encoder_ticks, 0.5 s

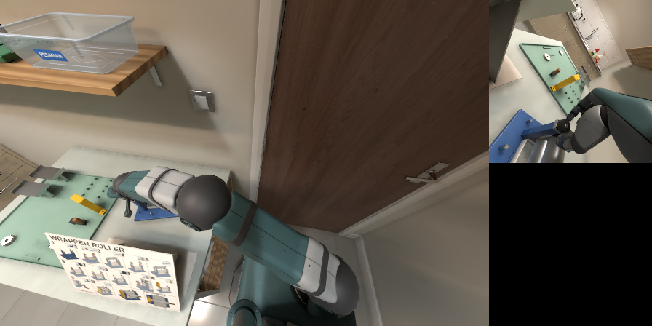R joints -79 53 71 14 -23, 206 728 160, 26 9 -96, -12 99 7, 19, tips 15 23 125, 15 70 126, 7 43 74. Torso joints 660. Base. Camera 12 189 803, 59 13 -80, 21 -98 0
1153,2646,2852,2202,1788,19,15,23,125,15,70,126,7,43,74,660,0,0,2048

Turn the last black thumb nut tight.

1141,2631,2908,2117,1567,19,15,23,125,15,70,126,7,44,75,660,0,0,2048
